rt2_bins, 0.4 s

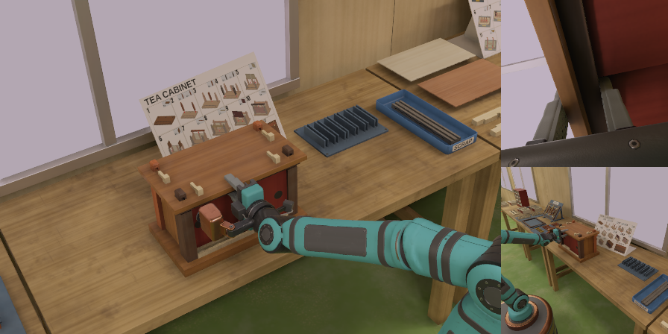R 597 179 1006, 99 17 0, 0 -1 -100, 32. Base. Camera -668 596 2042, 75 -28 -59, -38 -92 -5

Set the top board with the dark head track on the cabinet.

0 128 128 124 128 134 128 253 128 128 128
